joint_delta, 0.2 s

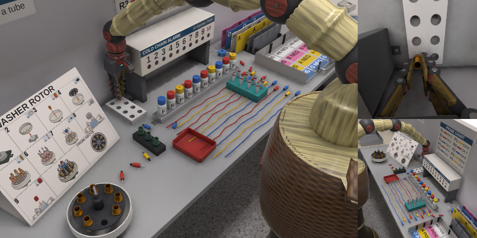R joints 14 65 19 45 -2 44 8, 821 -204 61, 11 -5 -99, 35 94 -1, 16. Torso joints 411. Base. Camera 175 729 871, 29 -70 -65, -93 -38 0

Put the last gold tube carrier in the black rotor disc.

R499477503515500504500492 B500500500
